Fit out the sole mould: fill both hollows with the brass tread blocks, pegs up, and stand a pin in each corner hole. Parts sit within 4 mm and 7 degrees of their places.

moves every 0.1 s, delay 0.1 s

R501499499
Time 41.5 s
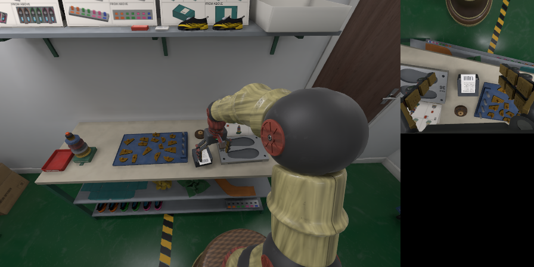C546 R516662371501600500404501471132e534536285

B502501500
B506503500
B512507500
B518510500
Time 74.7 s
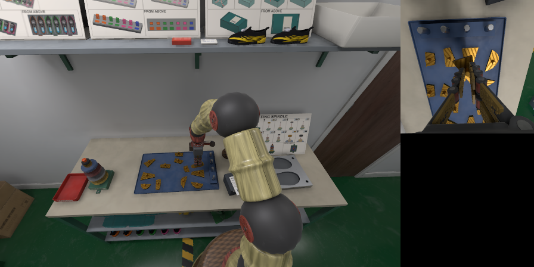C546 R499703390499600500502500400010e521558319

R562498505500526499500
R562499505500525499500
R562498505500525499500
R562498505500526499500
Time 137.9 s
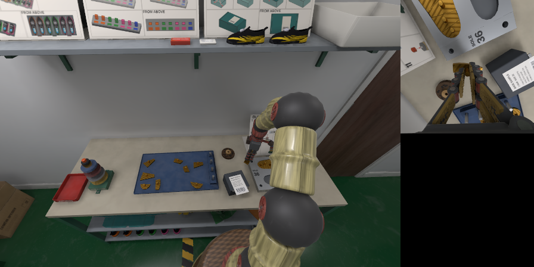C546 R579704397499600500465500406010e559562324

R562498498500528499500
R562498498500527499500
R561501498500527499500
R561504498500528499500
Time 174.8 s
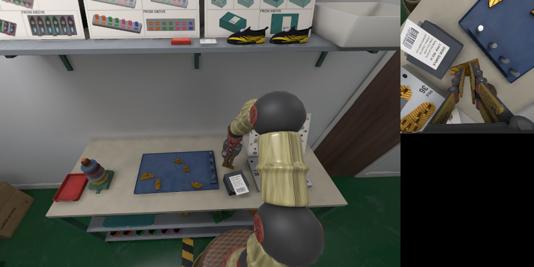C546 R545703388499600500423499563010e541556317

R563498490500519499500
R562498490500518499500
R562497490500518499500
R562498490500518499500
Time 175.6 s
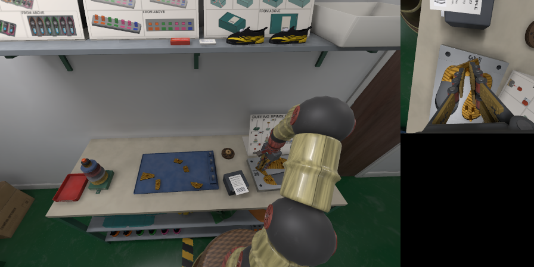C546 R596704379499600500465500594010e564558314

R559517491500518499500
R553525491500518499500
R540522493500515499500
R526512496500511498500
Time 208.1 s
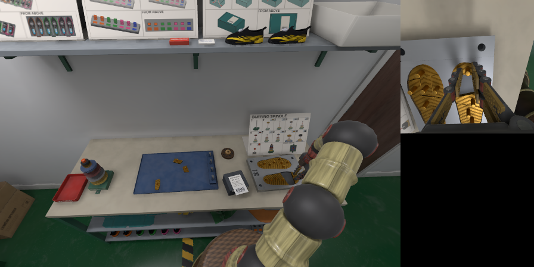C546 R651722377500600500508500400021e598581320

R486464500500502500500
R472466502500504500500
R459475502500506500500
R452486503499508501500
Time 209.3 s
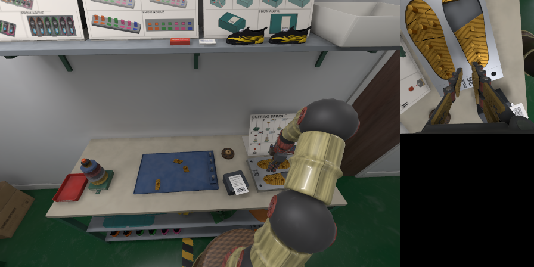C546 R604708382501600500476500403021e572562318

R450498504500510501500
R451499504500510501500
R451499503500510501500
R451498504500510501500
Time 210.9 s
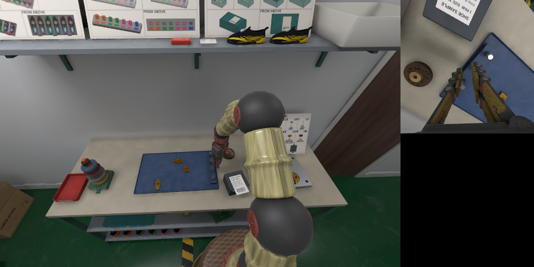C546 R524708390501600500427500432021e534559321

R452499505500510501500
R452499504500510501500
R452500504500510501500
R452505505501510501500
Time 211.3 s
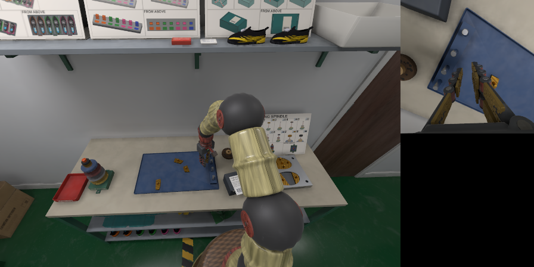C546 R504708393501600500418500443021e524561323

R452514504500510501500
R453523504500509501500
R455527505500508501500
R465522503500506501500
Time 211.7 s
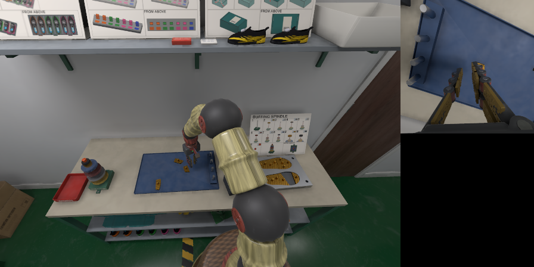C546 R485715395501600500411500454021e513567327

R476512502501504501500
R489503501
hold
hold
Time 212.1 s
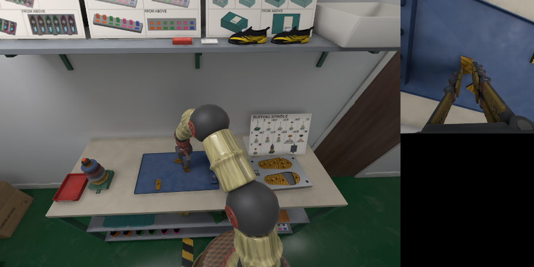C546 R476720396501600500409501459021e506574330

hold
hold
hold
R502498499
R503498500
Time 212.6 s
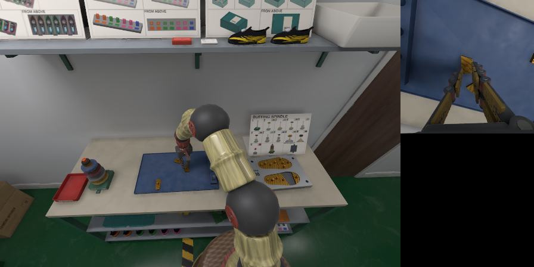C546 R476720396500600500409500459021e506574330

hold
hold
hold
R501506499
R502514498
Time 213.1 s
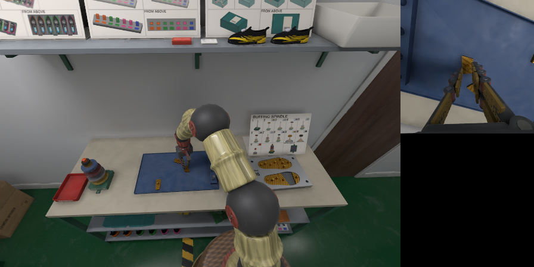C546 R476720396500600500409500459021e507574330

R502517498
R501513499500500500486
R501507500
hold
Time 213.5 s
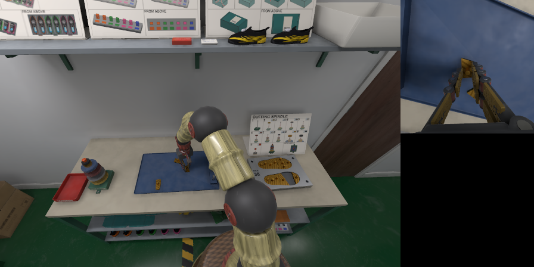C546 R476726396500600500409500459021e506577332

hold
hold
hold
R501497499
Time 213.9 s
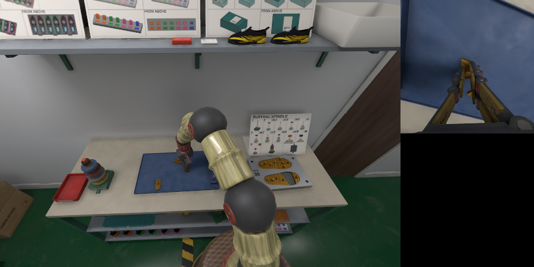C546 R477727396500600500409500459010e505578333

R501488499
R503477499500499500500
R514463498500497500500
R528456495500494500500
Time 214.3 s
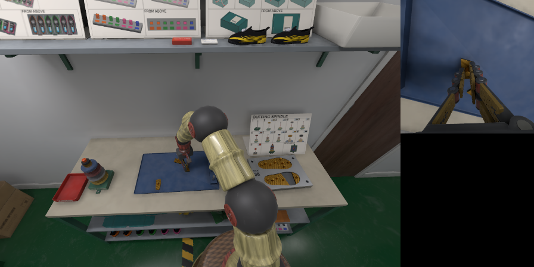C546 R477723395500600500409500458010e506575331

R544453493500491501500
R555458492500488500500
R560472491499486500500
R561486490499485499500
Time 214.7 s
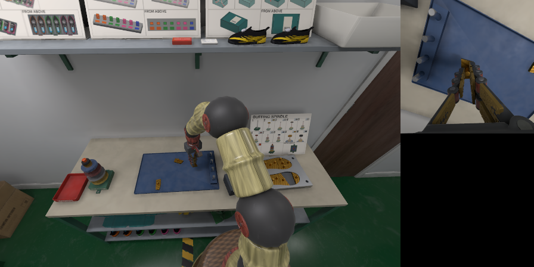C546 R492706393499600501415500448010e517562322

R561496490499485499500
R561498491500485499500
R561499490500485499500
R561499490500485499500
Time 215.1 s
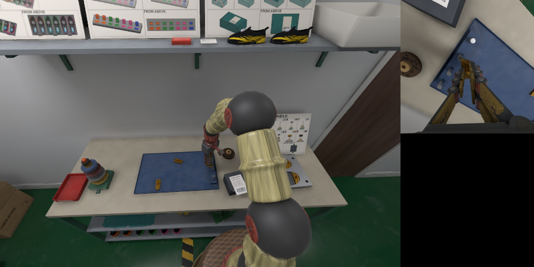C546 R516703390499600500427499431010e529557319

R561499489500486499500
R561499490500486499500
R560498490500485499500
R560498490500485499500
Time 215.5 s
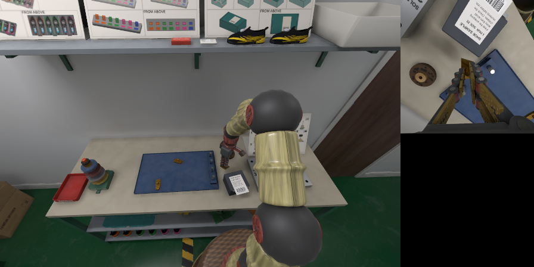C546 R540703386499600500442499418010e540555316

R560499490500485498500
R560500490500486498500
R560499490500486499500
R560499490500485499500
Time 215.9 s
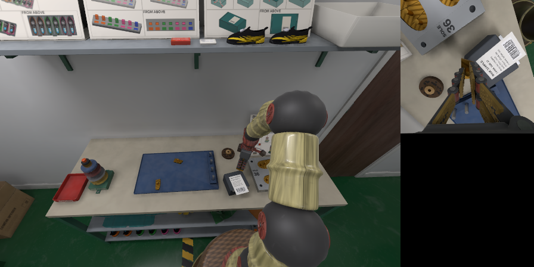C546 R564703383499600500461500408010e551555314

R560499490500485499500
R559499490500485499500
R559498490500485499500
R559498490500485499500
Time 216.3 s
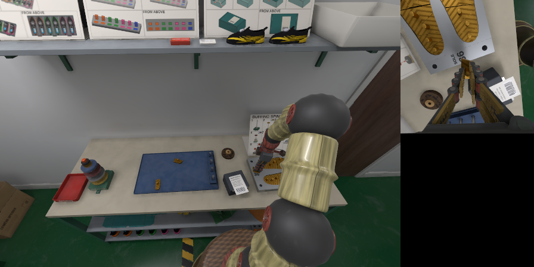C546 R588703379499600500480500402010e563556313

R560498490500486499500
R560499490500486499500
R560503490501485498500
R559509490501485498500
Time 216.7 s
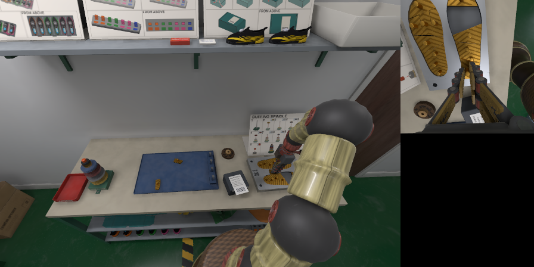C546 R612703375499600500500500400010e574559312

R556519490500486499500
R551525491500486499500
R537522493500489499500
R524512496500492499500
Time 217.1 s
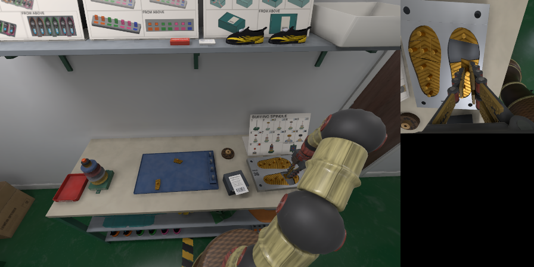C546 R635711371499600500521500402010e587567314

R510503497
R503499498
hold
hold
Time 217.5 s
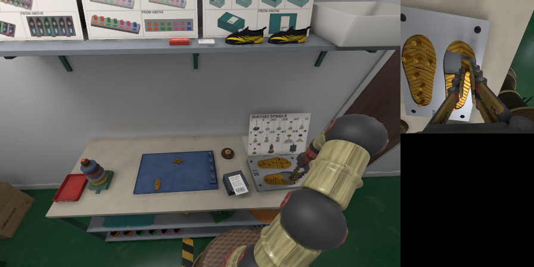C546 R641714370499600500527500404010e591571315

R500498499500500499500
hold
R499500499
R498505499501501500500
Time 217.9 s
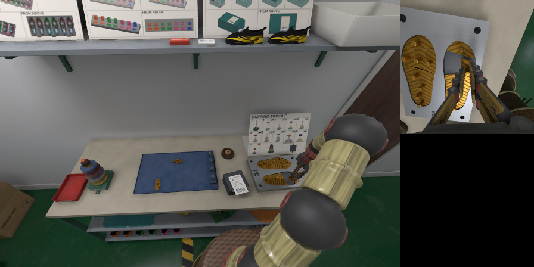C546 R641714370500600500527499404010e591570315

R498510499
R499512498
R500511498
R500509499
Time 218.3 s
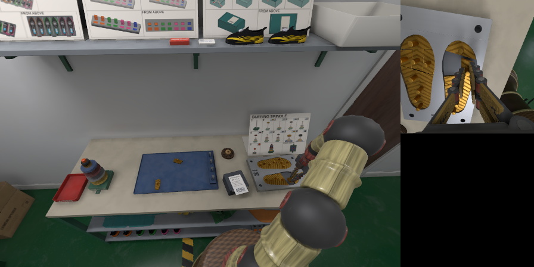C546 R641718370500600500527500404010e592573316

R500508499
R499506498
R499504496
R500501495
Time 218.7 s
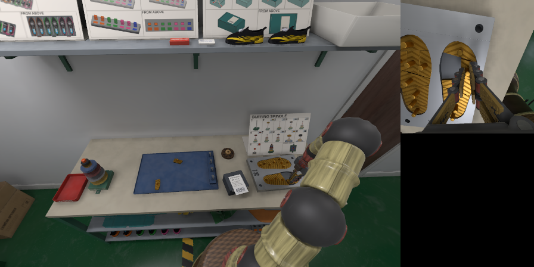C546 R641723370500600500527500404010e593575317

R500500495
R500498496
R500498497
R500499498
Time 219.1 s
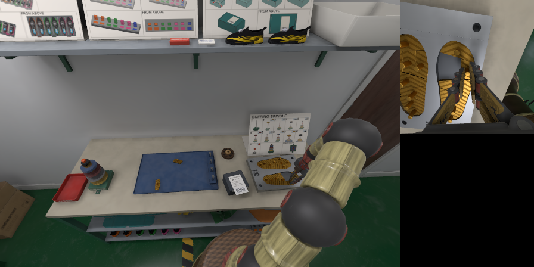C546 R641724369500600500527500404010e594576317

hold
hold
R499500498500500500511
hold
hold
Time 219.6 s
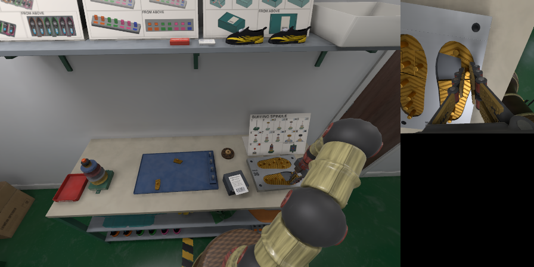C546 R641724369500600500527500404010e594576317

hold
Re504501506
R499498499
R499492499
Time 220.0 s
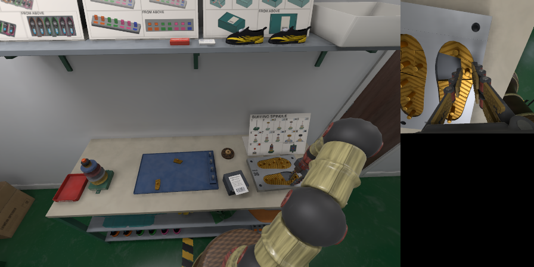C546 R641724369500600500527500404021e594576317

R498483499
R494470500500502500500
R487463502500505500500
R474466505500510500500
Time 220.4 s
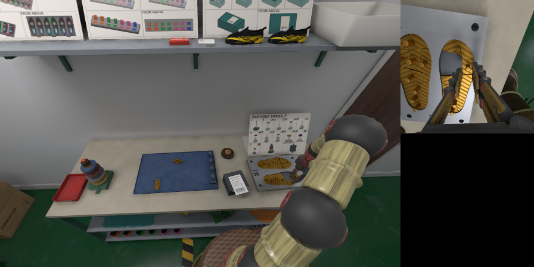C546 R639716369500600500525500403021e592571315

R462475508500514500500
R454487509499516501500
R452494510499517501500
R452498510500517501500
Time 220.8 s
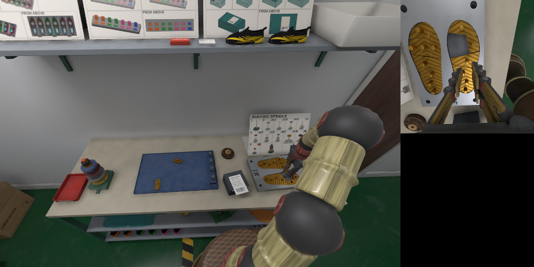C546 R625708373501600500506500400021e582563314

R452499510500517501500
R452498510500517500500
R452498509500517500500
R452498510501517501500
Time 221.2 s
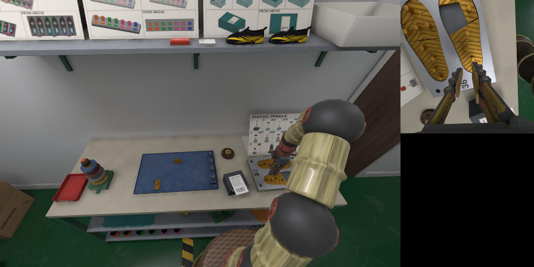C546 R605708377501600499481500402021e572561316

R452498510501517501500
R452499510500516501500
R452498510500516501500
R452498510500517501500
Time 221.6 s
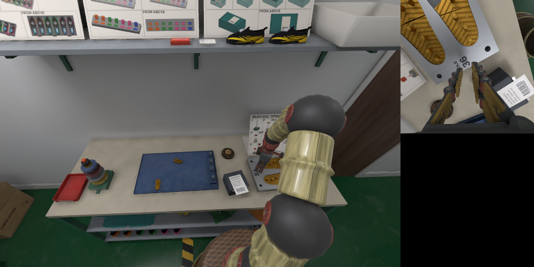C546 R586708382501600500459500409021e563559317

R453498510500517501500
R452499510500517501500
R452499510500517501500
R452498510501517501500
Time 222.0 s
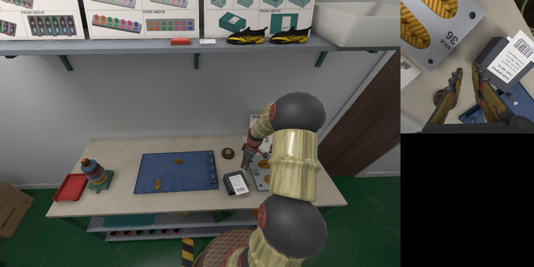C546 R567708387501600499438500422021e554559320

R453498510501517501500
R453498510500517501500
R452498511500516501500
R452498511500516501500
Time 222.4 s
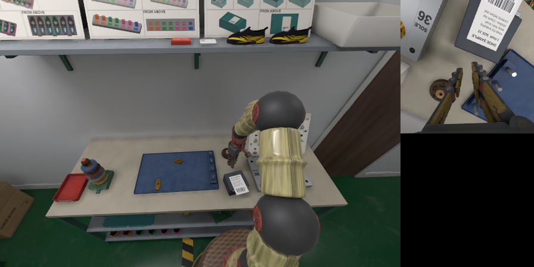C546 R547708391501600499421500439021e545559322

R452498511500517501500
R453499510500517501500
R453499510500517500500
R453498510501517500500
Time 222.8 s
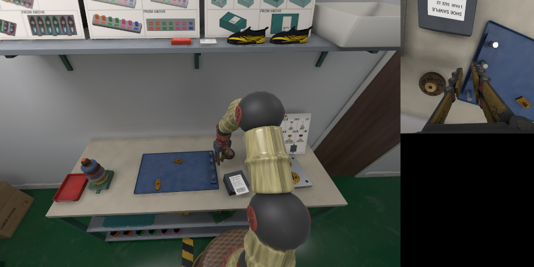C546 R528708396501600499409500459021e535561324

R452498511501517501500
R453498511500517501500
R453499510500517501500
R453499510500517501500
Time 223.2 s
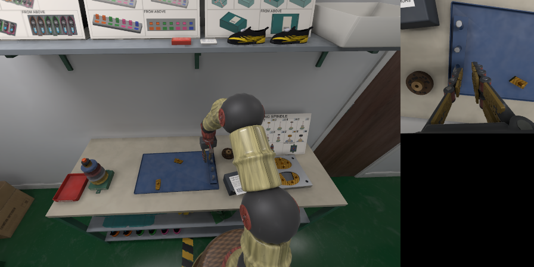C546 R509708401501600499402501482021e526564327

R453499510500516501500
R454498511501516501500
R454500511501517501500
R454506511500517501500
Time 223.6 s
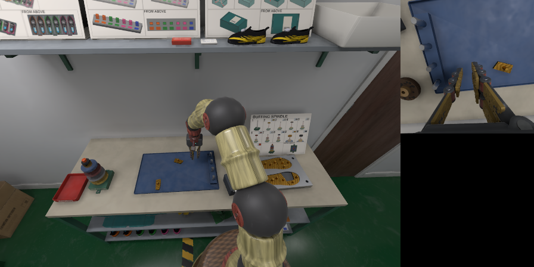C546 R489708405501600500400501506021e516568330

R454513511500517501500
R454522510500517501500
R456526509501516501500
R466521507501513501500
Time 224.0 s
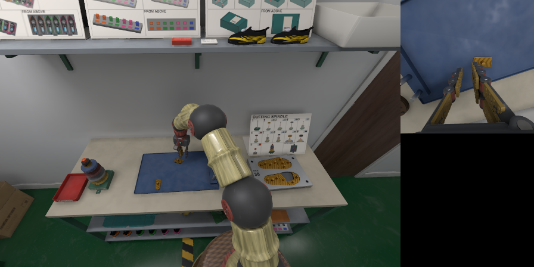C546 R470715410501600499405501530021e505577334

R477512505501509501500
R490503503
hold
hold
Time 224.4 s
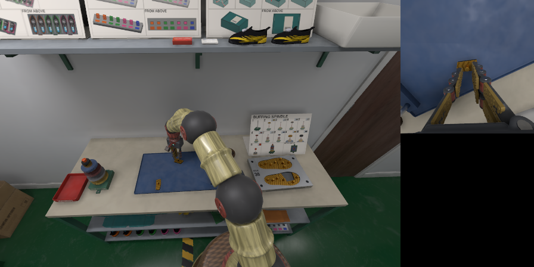C546 R462720412501600500408501540021e499585337

hold
R501506499
R501514498
R502517498
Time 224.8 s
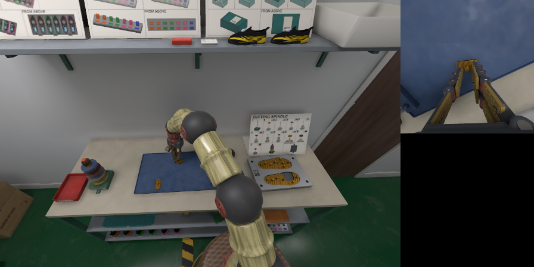C546 R461722412500600500408500540021e499585338

R502513499500501500486
R502506500
R501502499
hold
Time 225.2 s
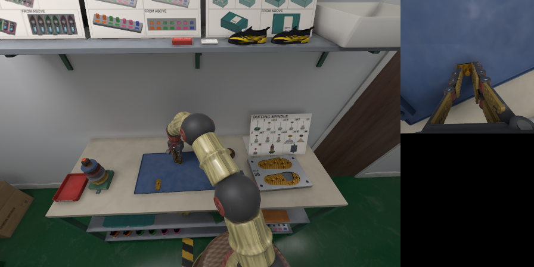C546 R462727411500600500409500541018e498589339

hold
hold
R501496499
R502488499
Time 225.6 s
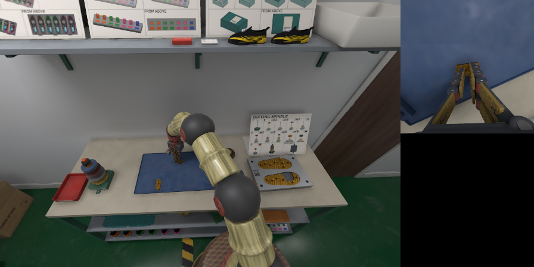C546 R462727411500600500409500541010e498589339

R504476499
R515462497500499500500
R529454494
R545453492500498500500
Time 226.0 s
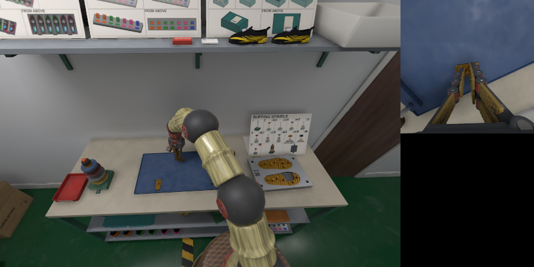C546 R466717410500600500408500540010e501583336

R555458489500497500500
R561472488499496500500
R562486488499496500500
R561497488499495499500
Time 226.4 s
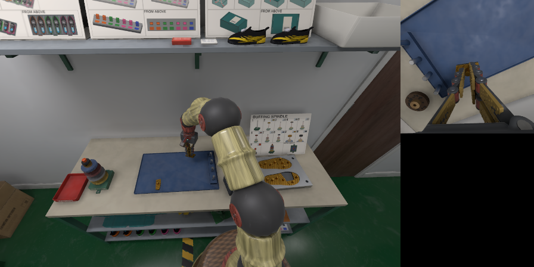C546 R487703407499600500407499536010e513568330

R561498489500494499500
R561498488500494499500
R562498488500494500500
R562498488499494499500
